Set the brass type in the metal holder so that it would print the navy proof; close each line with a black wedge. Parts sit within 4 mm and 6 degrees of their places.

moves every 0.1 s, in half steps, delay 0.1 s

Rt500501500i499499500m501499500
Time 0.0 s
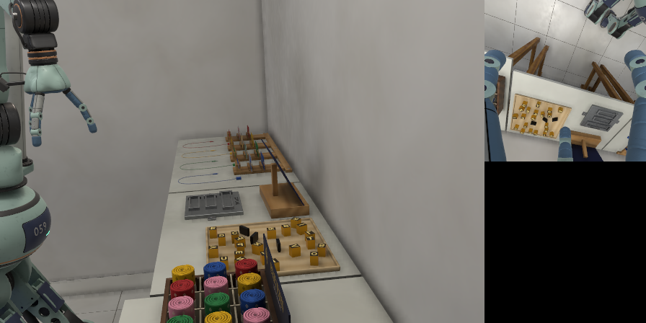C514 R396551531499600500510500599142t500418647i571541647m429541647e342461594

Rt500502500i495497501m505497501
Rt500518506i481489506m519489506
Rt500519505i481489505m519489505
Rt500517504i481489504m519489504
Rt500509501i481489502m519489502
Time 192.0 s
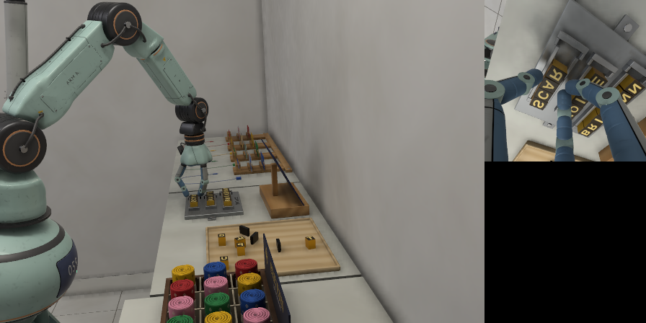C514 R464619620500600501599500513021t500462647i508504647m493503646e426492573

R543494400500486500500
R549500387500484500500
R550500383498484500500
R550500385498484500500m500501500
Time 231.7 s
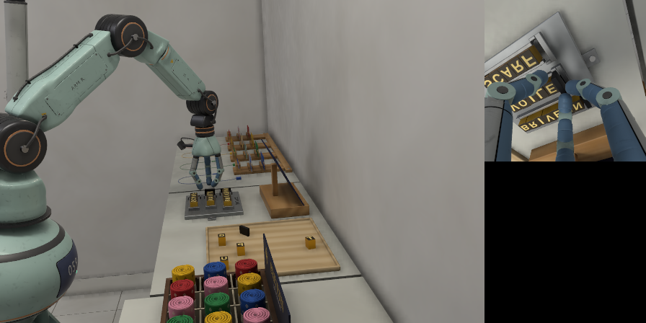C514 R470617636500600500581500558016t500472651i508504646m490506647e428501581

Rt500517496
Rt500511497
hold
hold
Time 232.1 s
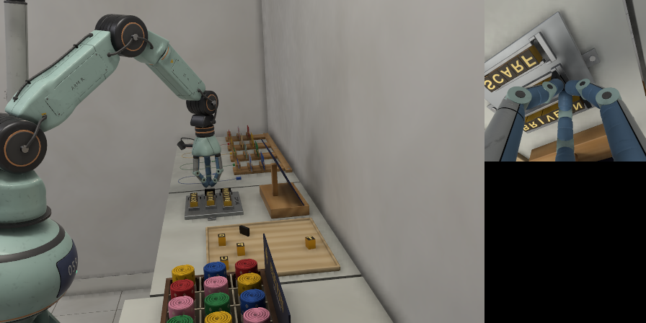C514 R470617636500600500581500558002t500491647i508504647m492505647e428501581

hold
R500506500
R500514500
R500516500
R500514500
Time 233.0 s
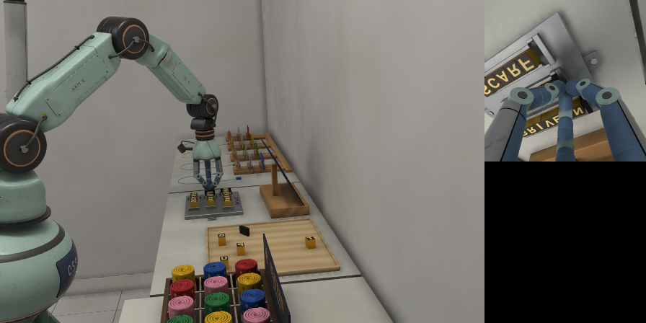C514 R470620636500600500582500558000t500492646i508504647m494504646e429503582

R500524498m499499502
R500526500t500500501m498499502
R500532498
R500536498
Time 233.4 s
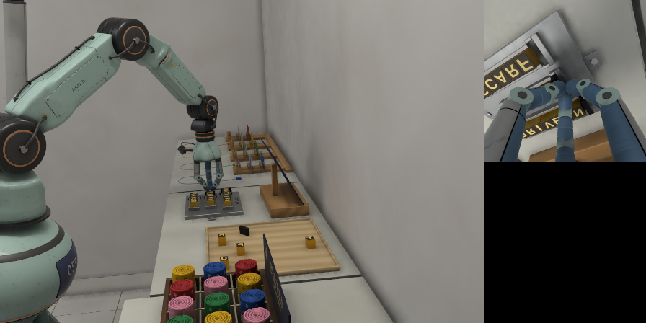C514 R470621636501600500582499558000t500492646i508505647m494504646e429503582

Rm499500501
Rt500499501m498501501
Rt500498502m497501501
R500536500t500497503m496501502
R500534500t500496504m495500503
R500520500t500494505
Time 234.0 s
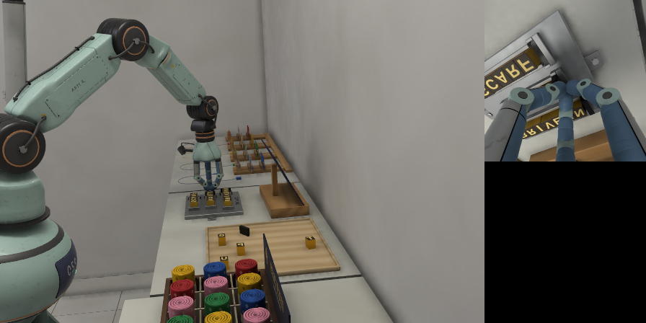C514 R470621636500600500582500558000t500494646i508505647m494505646e429504582

R502504500
R502494498
R504486490502506500500t500498499m502498499
R513482462502524500500t500498497m504499498
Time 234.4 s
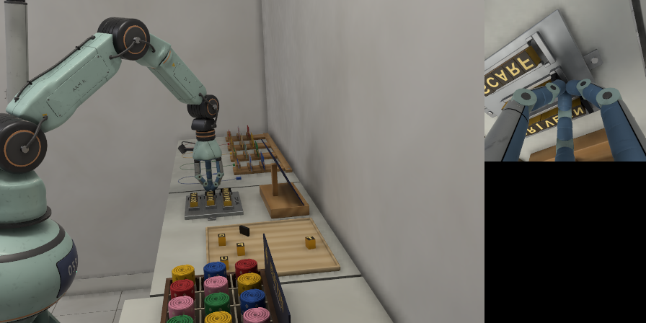C514 R470619636500600500582500558005t500490650i508505647m490504648e429502581

R524484429500542500500t500502496m503500498
R535492400500558500500t500502499
R542498381500570500500
R546500374500574500500
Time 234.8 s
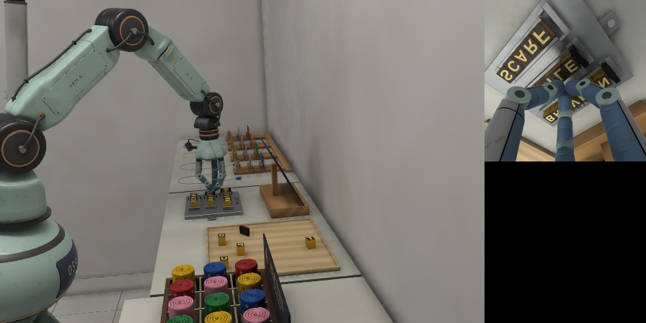C514 R476617619500600500597500526002t500491646i508504647m492504647e432495570

R546500374500574500500
R546500372498576502500
R544500373498576502500
R544502373498576500500
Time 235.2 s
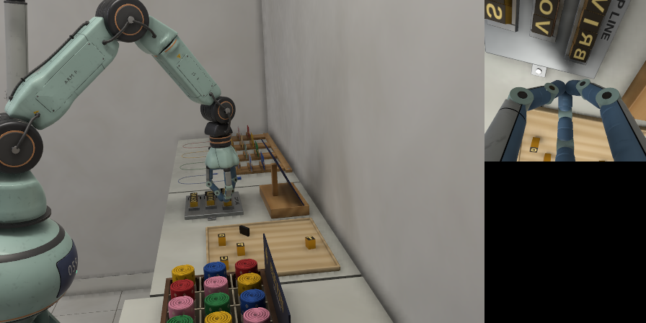C514 R486617591500600500595500470002t500492647i508505647m492505647e436491556

R546502374498574500500
R545506380500572500500
R539510391500566500500
R527514421498546500500
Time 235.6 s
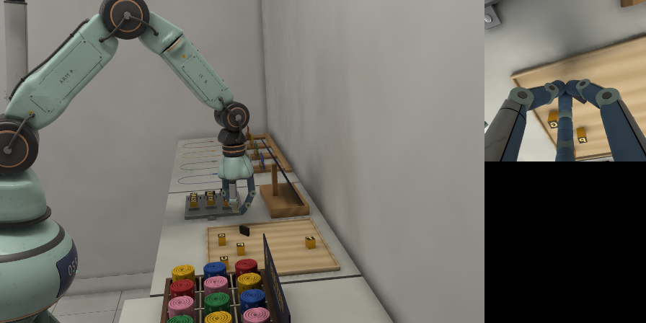C514 R496618565500600501565501424002t500492647i508505647m492505647e440491544

R516514456498526500500
R507510483
hold
hold
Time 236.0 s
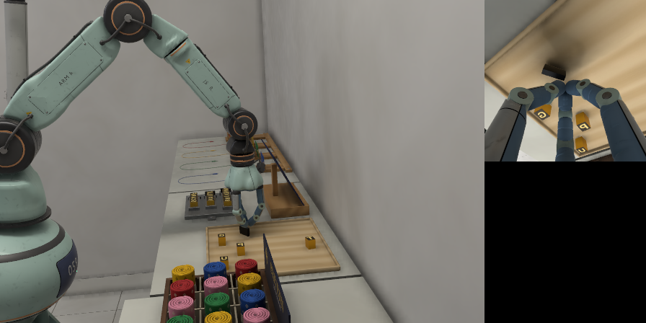C514 R499620556500600500551500414002t500492647i508505647m492505647e442492541

hold
hold
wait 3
Rt500490498m492504499
hold
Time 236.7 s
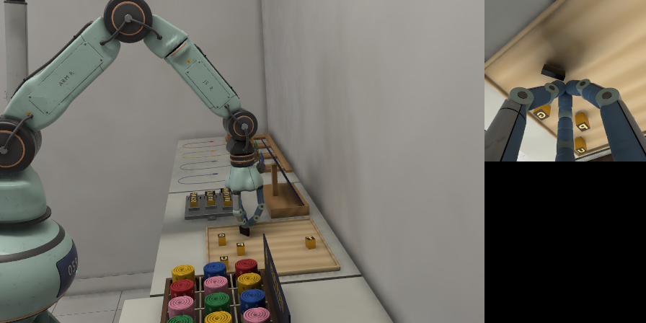C514 R499620556500600500551500414002t500491647i508505647m492505647e442492542

Rt500487500m492505500
Rt500482502m492505501
Rt500480502
Rt500481501
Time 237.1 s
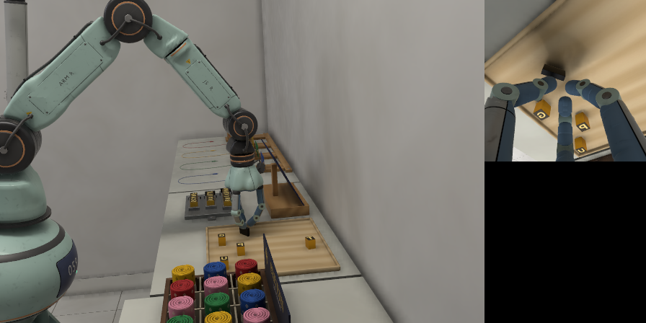C514 R499620556500600500551500414021t500473647i507504647m483510646e442492542

Rt500484500
hold
hold
hold
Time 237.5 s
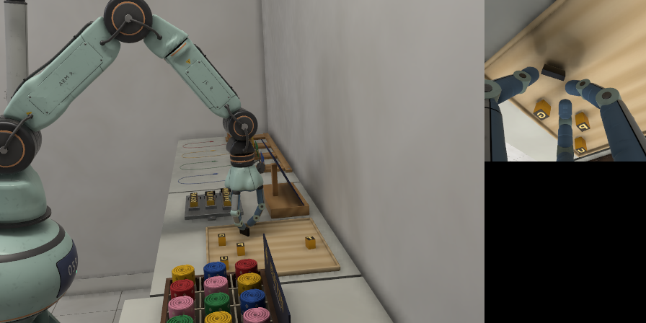C514 R499620556500600500551500414036t500454647i507504647m480512647e442492542

hold
R498512500
R496524499
R498526500
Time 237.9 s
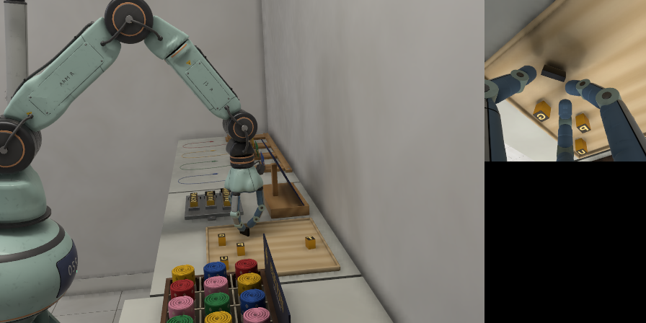C514 R498622556500600500551500414036t500453647i507504647m480512647e443494542

R500522500
R500516500
R500510500
hold
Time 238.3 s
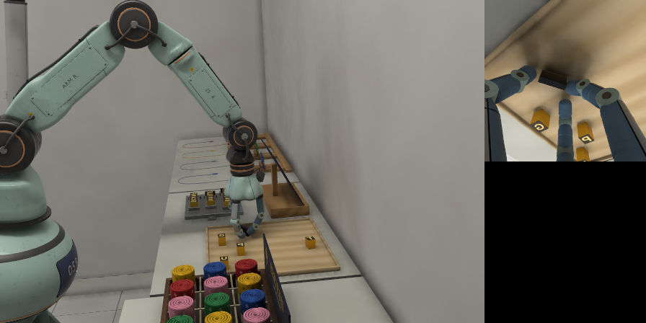C514 R498626556500600500551500414036t500453647i507504647m480512647e445496542

hold
hold
Rt500511500
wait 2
Rt500507499i499499500
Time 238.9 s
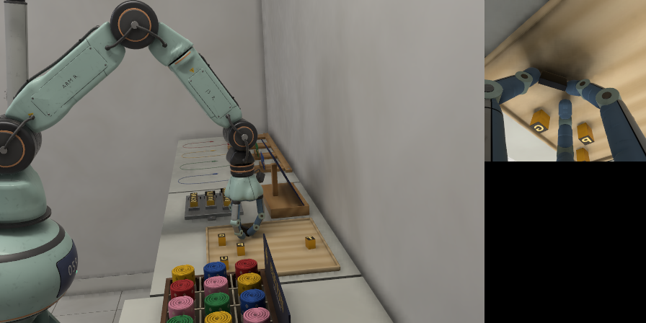C514 R498626556500600500551500414032t500461647i507505647m480512647e445496542

Rt500509498i499497500
Rt500511497i498494499
Rt500511496i498492498
Rt500511496i497489496
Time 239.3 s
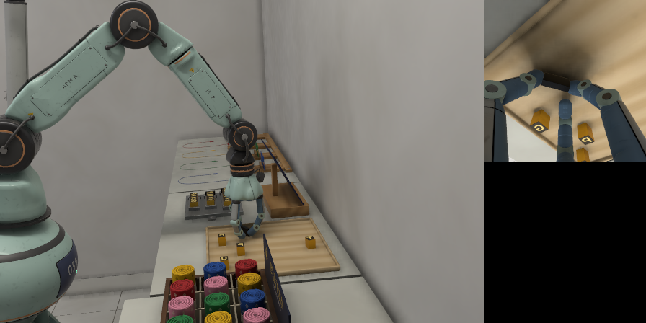C514 R498626556500600500551500414030t500464646i508507648m480512647e445496542

Ri496487495
hold
hold
R500490500
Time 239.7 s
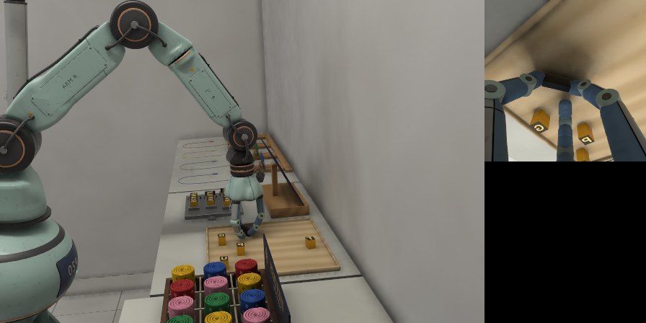C514 R498626556500600500551500414030t500464646i508507648m480512647e445496542

R498476502
R494460509500496500500
R488452524500492500500
R472464556500482500500
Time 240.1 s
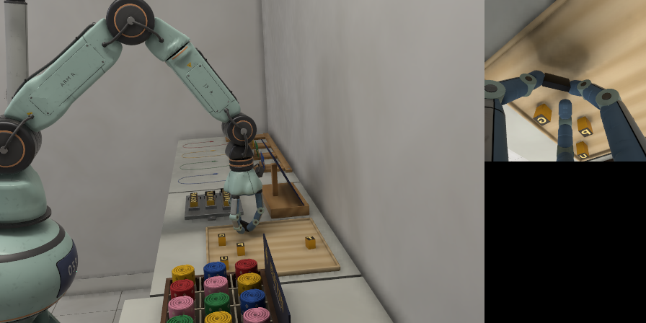C514 R498620557500600500553500415030t500465646i508507648m480512647e441491543

R457484586498470500500
R448496603498464500500
R445498612500462500500
R444500614500460500500
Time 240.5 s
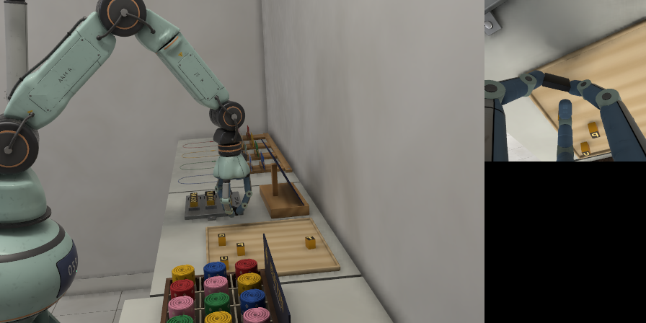C514 R488616576501600499570499429030t500465646i508507648m480512647e435488552

R444500614500460500500
R444500614502460498500
R445500612502462498500
R445500612500462500500
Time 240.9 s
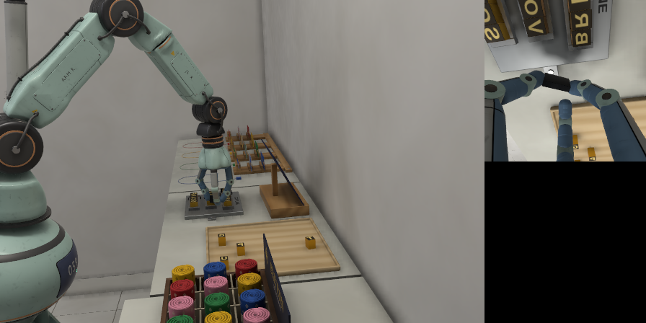C514 R476616601502600499588498453030t500465646i508507648m480512647e430489564

R443500612500460500500
R445500608502462500500
R452502595502466500500
R468502568502476500500
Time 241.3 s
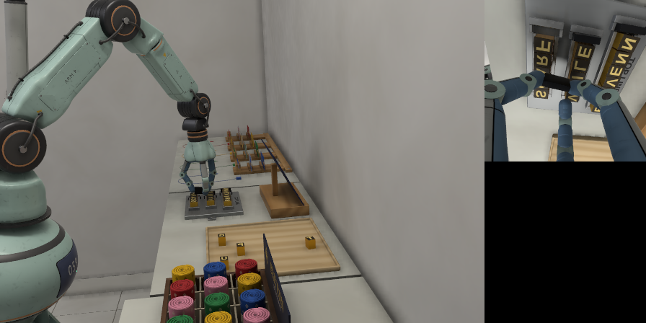C514 R464616624502600499598497480030t500465646i508507648m480512647e424493576

R484502536502488500500
R491502515
hold
hold
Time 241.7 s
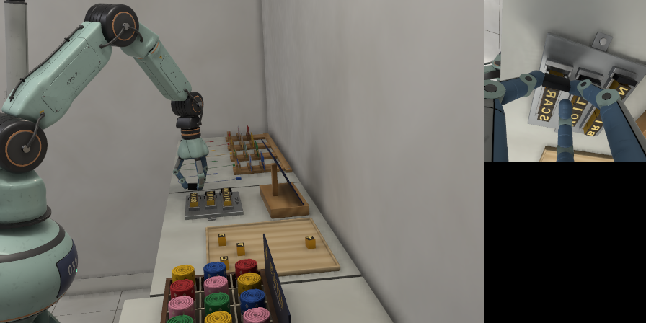C514 R461617632503600500599497488030t500465646i508507648m480512647e423494579

hold
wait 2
R502500498
hold
hold
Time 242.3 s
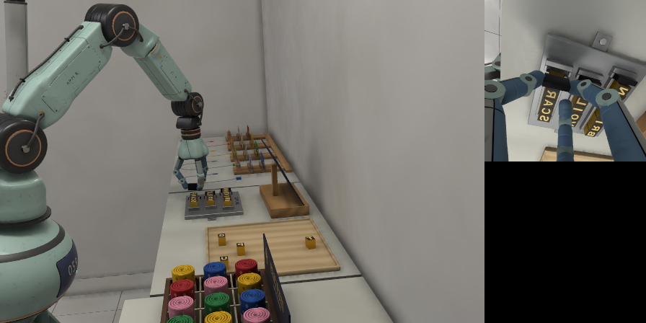C514 R461617631502600501599498488030t500465646i508507648m480512647e423494578

hold
R500508498504500501500
R500518498506502501500
R500520498
R500518500502500502500
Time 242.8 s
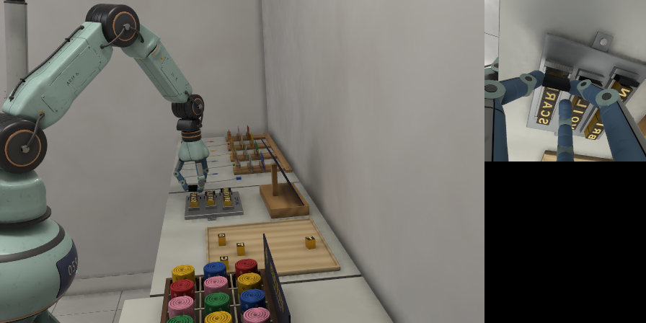C514 R461620631502600503599498487030t500465646i508507648m480512647e425495579

R500514502
R500510500
R500508498
R500508498
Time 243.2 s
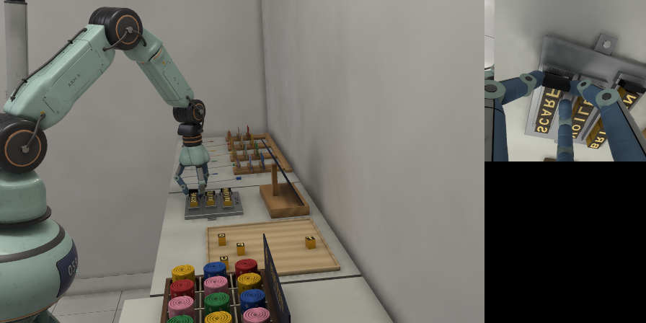C514 R461622631501600504599499487030t500465646i508507648m480512647e426497579

hold
hold
Rt500493500i504503500
Rt500488500i507504500
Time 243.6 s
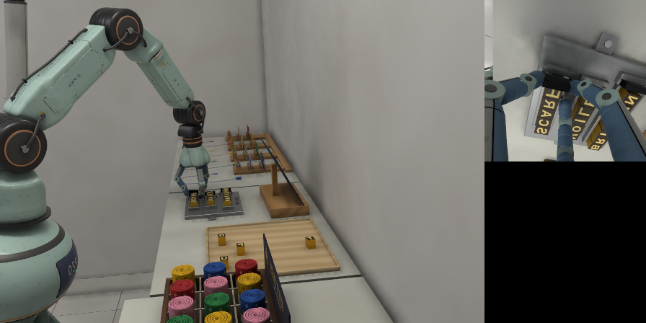C514 R461623631501600504599500487030t500465646i508507648m480512647e426497579

Rt500484500i508505500
Rt500493500i507504500
Rt500503500i505503502
Rt500507500i502502503
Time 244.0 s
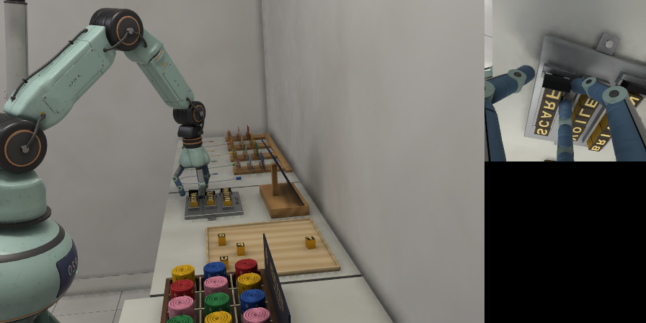C514 R461623631501600504599499487043t500451646i514509647m480512647e426497579

Rt500506500i495500502
Ri490498500
Rt500502500i489499499
Ri488499497
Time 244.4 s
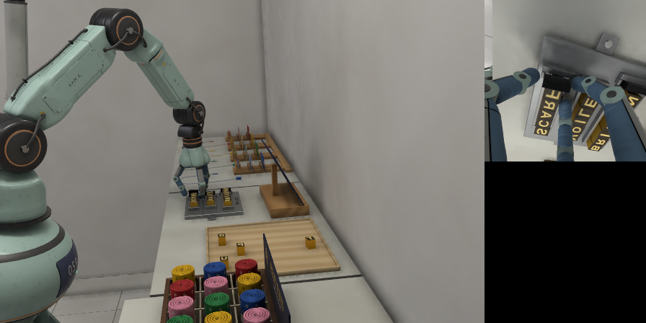C514 R461623631501600504599499487037t500458646i511508649m480512647e426497579

Ri489499495
Ri493501496
Ri504501499
Ri510501500
